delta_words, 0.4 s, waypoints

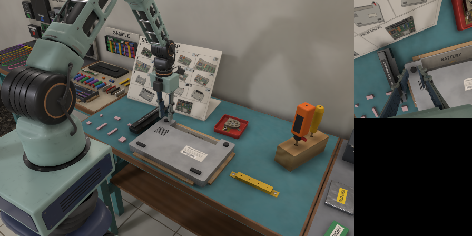R -55 645 975, 0 100 1, 81 0 -59, 32. Base. Camera 709, -1 56 83, 100 2 0

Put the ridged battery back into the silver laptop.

R left 55 up 16 away 27 tipaway 0 open 15 B500500500
